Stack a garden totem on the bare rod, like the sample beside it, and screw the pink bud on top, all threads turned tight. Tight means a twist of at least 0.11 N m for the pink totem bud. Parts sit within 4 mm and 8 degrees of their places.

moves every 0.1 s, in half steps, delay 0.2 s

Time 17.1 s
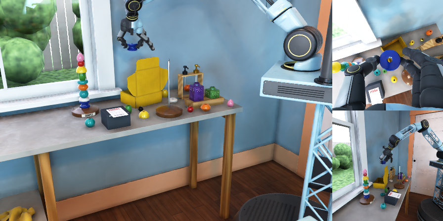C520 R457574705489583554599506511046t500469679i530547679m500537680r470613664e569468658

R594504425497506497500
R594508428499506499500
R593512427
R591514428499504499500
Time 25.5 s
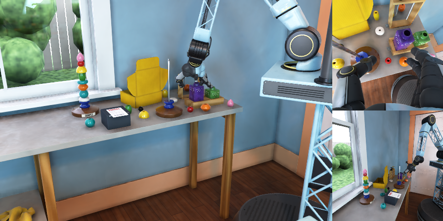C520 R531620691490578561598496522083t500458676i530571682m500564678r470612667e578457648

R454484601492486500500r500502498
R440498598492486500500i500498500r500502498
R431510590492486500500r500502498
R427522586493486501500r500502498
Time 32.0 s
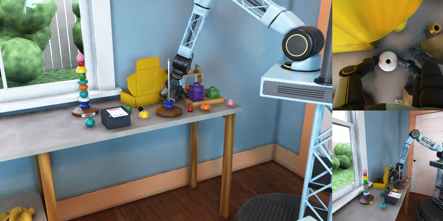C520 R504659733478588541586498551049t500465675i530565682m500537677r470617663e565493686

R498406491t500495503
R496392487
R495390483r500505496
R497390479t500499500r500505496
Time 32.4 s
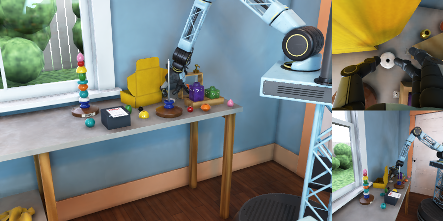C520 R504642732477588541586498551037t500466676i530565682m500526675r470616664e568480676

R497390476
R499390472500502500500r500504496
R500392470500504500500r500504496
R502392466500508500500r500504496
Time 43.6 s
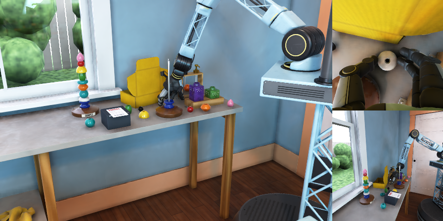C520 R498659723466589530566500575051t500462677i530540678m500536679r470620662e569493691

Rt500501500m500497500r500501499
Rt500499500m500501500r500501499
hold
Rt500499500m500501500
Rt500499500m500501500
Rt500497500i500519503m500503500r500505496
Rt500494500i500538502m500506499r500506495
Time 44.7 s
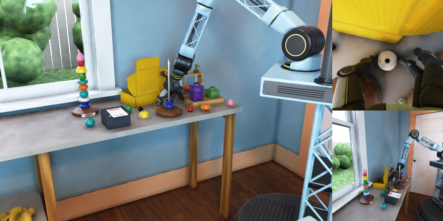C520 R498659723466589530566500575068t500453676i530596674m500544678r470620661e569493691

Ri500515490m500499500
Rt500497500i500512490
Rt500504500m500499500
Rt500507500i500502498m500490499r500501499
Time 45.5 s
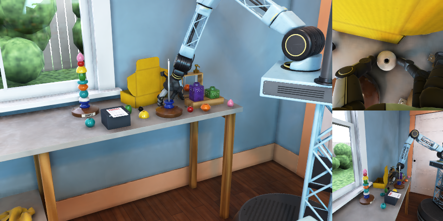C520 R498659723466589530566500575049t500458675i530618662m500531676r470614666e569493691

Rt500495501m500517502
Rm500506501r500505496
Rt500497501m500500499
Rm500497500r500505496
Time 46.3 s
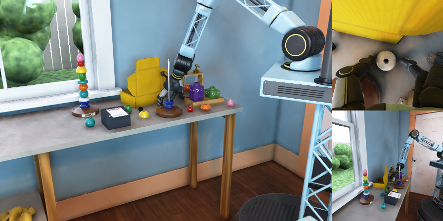C520 R498659723466589530566500575067t500454676i530625657m500543678r470622660e569493691

Rt500499500
Rr500502498
hold
hold
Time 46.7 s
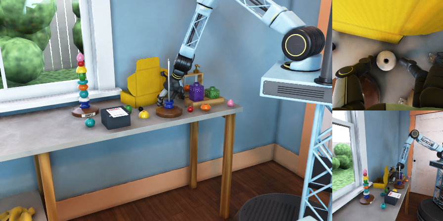C520 R498659723466589530566500575067t500454676i530625657m500543678r470625656e569493691

R499502499499500501500t500502500m500497500
R499504496500500503500t500505500m500495500
R500504497498500504500m500495500
R499504496498500504500t500505500m500495500
R499504496t500505500m500495500
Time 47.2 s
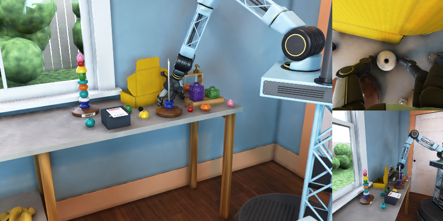C520 R498659723464588530566501575061t500457676i530625657m500542678r470625657e571494693

Rt500505500m500495500
Rt500505500
Rt500506500m500495500
Rt500506500m500495500
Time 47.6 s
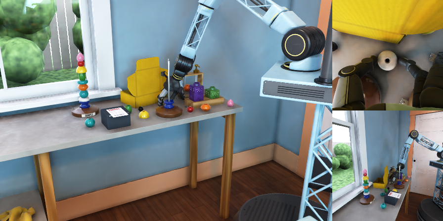C520 R497659722464588530566501575056t500461676i530625657m500541678r470625657e572494694

Rt500506500m500495500
Rt500504499m500493499r500499501
Rt500510497i500497503m500482496r500494505
Rt500516494i500493506m500471492r500493506
Rt500517494i500491508m500470491r500493506
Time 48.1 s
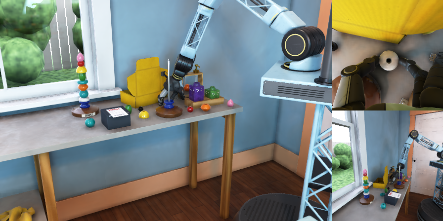C520 R497659722464588530566502575051t500466676i530624658m500540678r470623658e572494694

R500504500t500518495i500492506m500470492r500492506
Ri500492506r500492506
Ri500494504r500492506
Rt500518495i500498501r500492505
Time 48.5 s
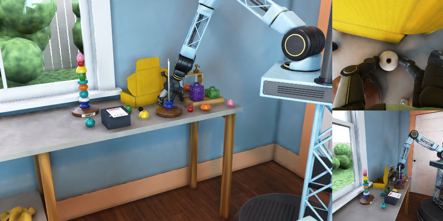C520 R497659722464588530566502575049t500467675i530611668m500538677r470615665e572494694

hold
R501492499i500503498r500492505
R503472497
R509440495i500504497r500492505
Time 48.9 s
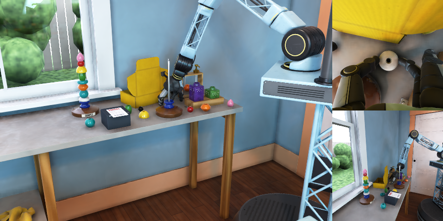C520 R498659722464588530566501575048t500466676i530604673m500538678r470609669e572494693

R516412494r500492505
R522394488
R525390488r500495503
R522404491
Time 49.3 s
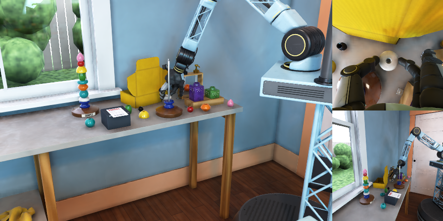C520 R501641720463588530566502575048t500466676i530602674m500538678r470601674e577480685

R516430494499500499500e506442427
R509452495497500497500e489460429
R507462496496502496500e477470421
R506462495e469474412
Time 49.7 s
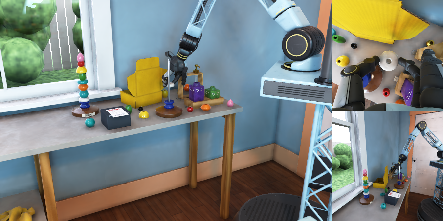C520 R504629719464589529566503575048t500466676i530602674m500538678r470599675e580467671

R507460496497502497500e466476404
R504464496497500497500e462484405
R507472496496502493500e459494413
R503474497496502493500e461500422
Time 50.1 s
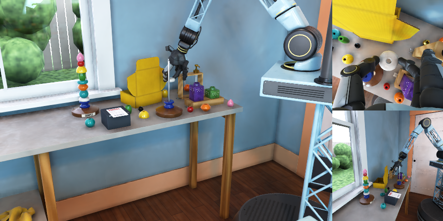C520 R505621718466590526567503574048t500466676i530602674m500538678r470599675e574462655

R503474497496502493500e469500433
R503474497495502494500
R504476499495502494500
R504476499496502493500e492500467
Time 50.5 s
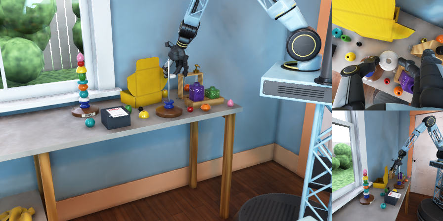C520 R506616717470592524568503573048t500466676i530602674m500538678r470599675e569462642

R503476497496502493500
R503476497495502494500
R505454493492504491500e507488475
R509422489487508485500e517480463
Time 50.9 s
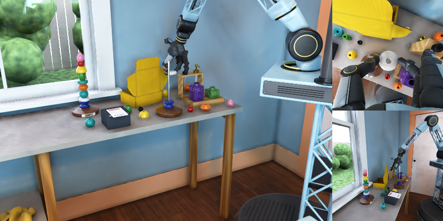C520 R507611717475595521569503572048t500466676i530602674m500538678r470599675e568462636

R514394482489510488500e529468446
R513388472496512496500
R512398460505512506500
R515414448514512512500e589442441
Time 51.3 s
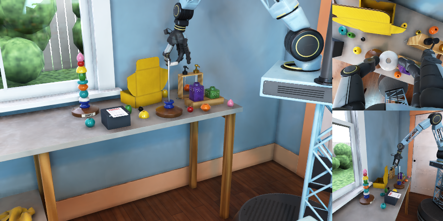C520 R509591712481597517575503566048t500466676i530602674m500538678r470599675e574455626

R517434441519510515500e600444452
R513456443518506514500e588456463
R510474445514504512500e567470466
R508484447511504509500e553478466
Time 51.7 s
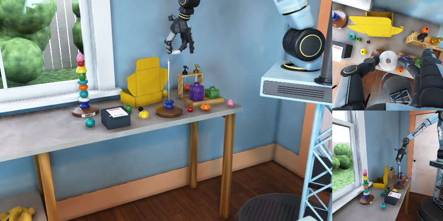C520 R512579703474592529578503563048t500466676i530602674m500538678r470599675e592445616

R508486441510504508500e546482464
R505496425507502505500e538486465
R497510416e526492469
R491518427e507500472
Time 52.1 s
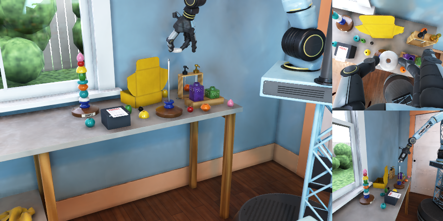C520 R513577691469588535579503561048t500466676i530602674m500538678r470599675e602441609

R488518451e494504478
R493512477e492504488
Re497502497
hold
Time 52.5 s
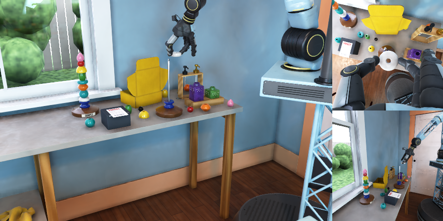C520 R511580680470588536579503561048t500466676i530602674m500538678r470599675e602441604

hold
hold
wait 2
R487498512
R472498523
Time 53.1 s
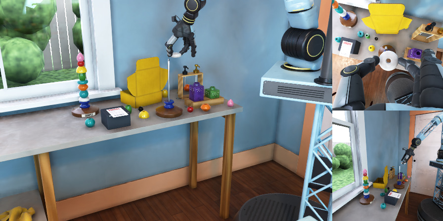C520 R512580680470588535579503561048t500466676i530602674m500538678r470599675e602441605

R460500533501500499500
R462502532
R472504523
R485510513
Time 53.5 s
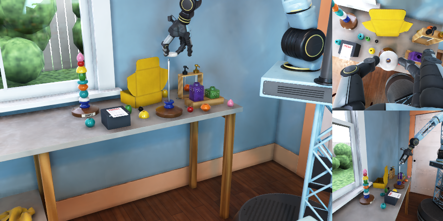C520 R504580686470588536579502561048t500466676i530602674m500538678r470599675e595444607

hold
R500504503500500500500
R500508500
R500518500
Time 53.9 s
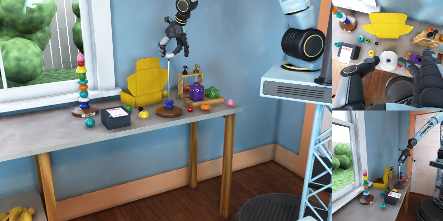C520 R503582687470588536579502561048t500466676i530602674m500538678r470599675e592445608

R500526500
R500528500
R501536501
R500546500501500501500
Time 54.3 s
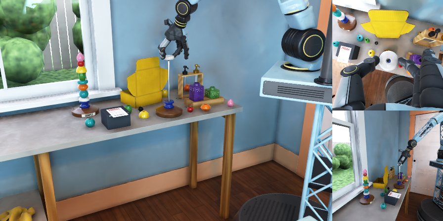C520 R503586687470589536579502561048t500466676i530602674m500538678r470599675e589446608

R500560497511502509500
R502568496522502518500
R503576492529500523500
R503578494531500523500
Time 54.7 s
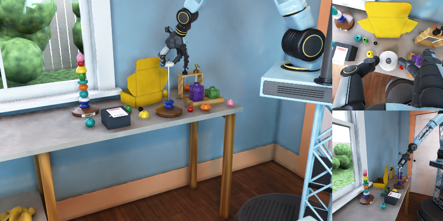C520 R503599687464582544580502561048t500466676i530602674m500538678r470599675e580451605

R503582500523500517500
R501588499
R500594503503500503500
R500594503501500501500
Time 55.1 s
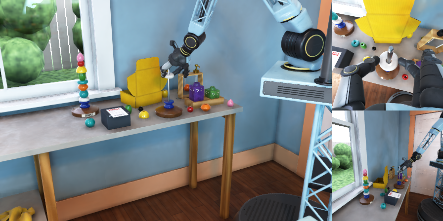C520 R503613686457573554579502561048t500467676i530602674m500538678r470599675e563465596

R500594500
R500592500
R501578501e443566509
R501558501e457552504
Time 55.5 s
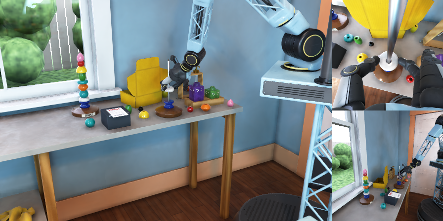C520 R503632686457572554579502561048t500467676i530602674m500538678r470599675e548479599

R500540500e473536503
R500528500e483524505
R500514500e491512502
Re496504501
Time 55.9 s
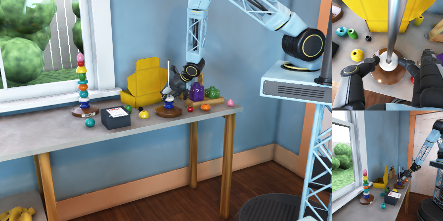C520 R503642687457572554579502561047t500467676i530602674m500537678r470599675e542487599

hold
hold
R500504500501500501500t500509498i500503498m500485497
R501504499504500502500t500499500i500501500m500499500
R501504499504500502500m500501500
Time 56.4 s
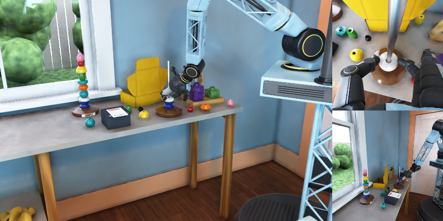C520 R503642687457572554579502561047t500467676i530602674m500537678r470599675e541488599

R501504499504500502500i500501499
R501502499503500503500t500499500
R504500496503500503500t500499500m500500499r500502499
R514496479t500494500i500506497m500504500r500506497
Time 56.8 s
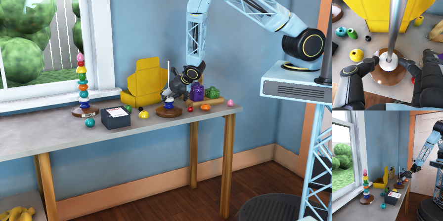C520 R503642686455570556579501561052t500465676i530601674m500540678r470599675e540490596

R522488459503498500500t500487500i500514491m500509500r500514491
R523476427500492497500t500485500i500517488m500511501r500517488
R516466407500484494500i500514490r500516488e548456434
R495460396500478492500t500494500i500509492m500503500r500512491
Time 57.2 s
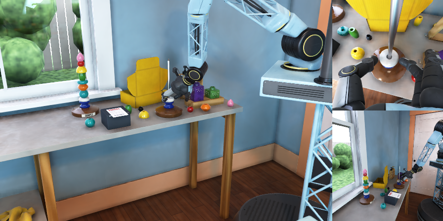C520 R507640678454569556578501563070t500455676i530614666m500548678r470611668e543488590

R474458397501474489500m500499500r500508494
R449458406501472486500i500505496m500498500
R432458419501470486500e554454473
R414460432501466486500r500501499e538462495
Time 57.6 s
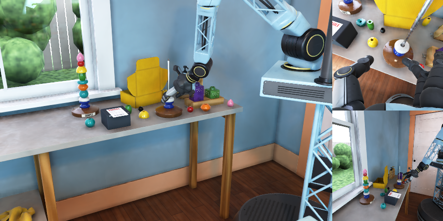C520 R503632658450572548566495575078t500449676i530623658m500550678r470624658e555477579

R405464443499464484500e524466521
R394472458499464484500e508472547
R391478466498464486500r500502498e495480569
R393486478498466486500e485488584
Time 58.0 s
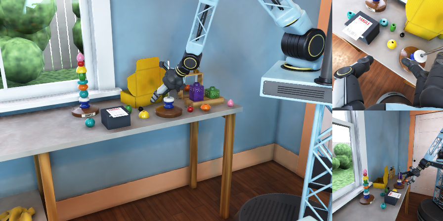C520 R487625647448577538548490587077t500449676i530625657m500549678r470623658e561471580

R400488488498466486500e480492591
R407494493499468487500e475500598
R412498496498470489500e474506605
R414502497498472489500
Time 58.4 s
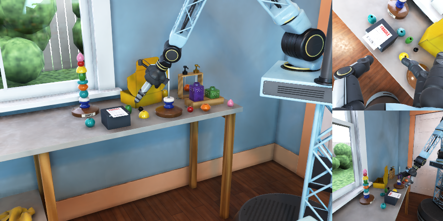C520 R466623642449582526525486596077t500449676i530625657m500549678r470623659e557470595

R412502501498472489500
R408504503498472489500e466532609
R406510504498472489500
R394516499498468489500
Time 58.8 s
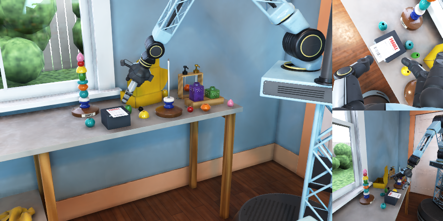C520 R448623641452586516505484599077t500449676i530625657m500549678r470623659e551474615

R382522507498468489500
R388528510498470489500
R392534509498472489500
R399546508498476491500
